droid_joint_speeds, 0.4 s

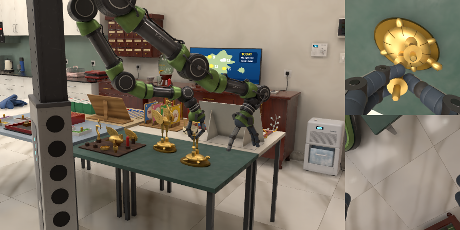R joints 4 46 30 -3 -116 -4, 630 -259 938, 0 0 -100, 100 0 0, 126, tips 0 -75 146, 12 74 147, -12 74 147. L joints -4 22 60 24 -53 138, 641 148 875, -5 4 -100, 80 -60 -6, 0, tips 0 8 145, 12 -6 146, -12 -12 146. Torso joints 775. Base. Camera -312 -1371 1377, 46 86 -21, 88 -47 1

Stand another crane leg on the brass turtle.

[0.00, 0.00, 0.00, 0.00, 0.00, 0.00, 0.00, 0.000, 0.000, 0.000, 0.000, 0.000, 0.000, 0.000, 0.000, 0.000, 0.05, 0.05, -0.13, 0.15, 0.01, -0.09, 1.00, 0.000, 0.000, 0.000, 0.000, 0.000, 0.000, 0.000, 0.000, 0.000, 0.000, 0.000, 0.000, 0.000]
